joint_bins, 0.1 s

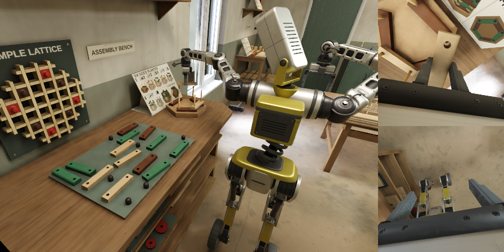R joints 129 39 -99 104 -57 98 -115, 378 -141 295, 0 0 -100, 0 -100 0, 110. L joints 109 32 96 45 67 90 44, 368 670 178, 0 -1 -100, 86 50 0, 35. Torso joints 401. Base. Camera -909 -13 632, 78 39 -49, 46 -88 3

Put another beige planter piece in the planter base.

128 128 128 128 128 128 128 255 127 128 129 129 129 127 127 60 128 128 128 128
